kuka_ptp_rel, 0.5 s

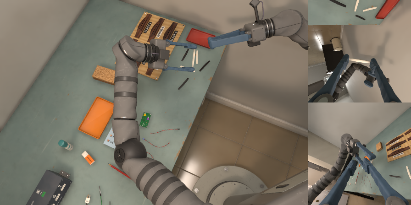R joints 44 39 -38 102 -86 53 -14, 591 -39 292, 28 95 -16, 64 -31 -70, 22. L joints 65 25 -51 64 -98 104 41, 607 36 223, -22 -84 -50, 74 -48 48, 66. Camera 182 309 1071, 36 -8 -93, -42 -91 -8

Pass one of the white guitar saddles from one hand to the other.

R: PTP_REL {A1 0.33, A2 -7.79, A3 0.80, A4 -11.01, A5 8.27, A6 7.02, A7 -10.65}
L: PTP_REL {A1 -1.24, A2 -3.55, A3 6.37, A4 -10.46, A5 8.16, A6 7.69, A7 -12.36}
L: GRIP(64.3)
